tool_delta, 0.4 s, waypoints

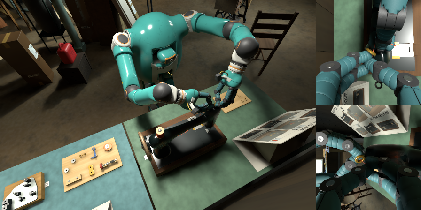R 191 563 413, 85 51 12, -45 84 -31, 0, tips 0 0 143, 12 3 145, -12 4 145. L 229 558 409, -29 87 -39, -34 29 90, 0, tips 0 3 144, 12 -3 146, -12 -5 146. Base. Camera 867, -5 80 59, 100 6 0

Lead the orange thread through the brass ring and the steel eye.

R500500500500500500513t500484502i500511501m500511501 L500500500t500499500i500501500m500502499 B500500500
